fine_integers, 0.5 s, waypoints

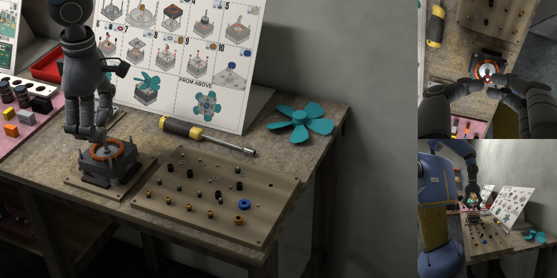R 603 10 92, -1 -1 -100, -34 -94 1, 7, tips 0 -17 159, 15 15 160, -15 9 159. Camera 787 -917 766, 2 79 -62, 99 -9 -7
60309,989,9221,30873,-5428,-105,674,0,-1715,15932,1517,1518,16023,-1517,900,15929

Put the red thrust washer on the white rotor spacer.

60325,1027,7963,30879,-5428,-94,0,0,-1415,15732,1517,1249,15866,-1517,888,15936
